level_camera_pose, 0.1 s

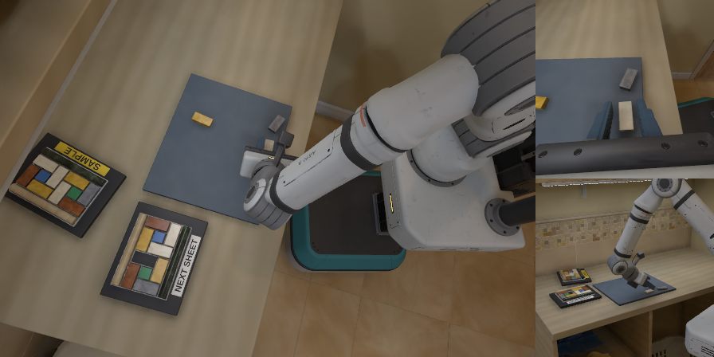R 119 688 314, 12 63 77, 99 1 -16, 33. Camera 733, 15 94 32, 99 -16 0
R530672328512563577599501484033

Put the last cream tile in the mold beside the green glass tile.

R530674328512563577599501484033
